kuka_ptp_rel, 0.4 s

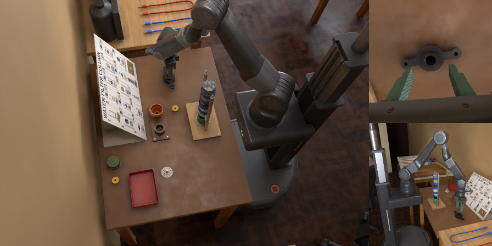R joints 35 52 91 0 38 145, 424 -333 84, 0 0 -100, 0 -100 0, 57. Torso joints 458. Base. Camera 579 608 1499, -11 -42 -90, -98 19 3

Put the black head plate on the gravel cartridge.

PTP_REL {A1 -0.21, A2 1.50, A3 -0.06, A4 -0.82, A5 -1.33, A6 0.86}
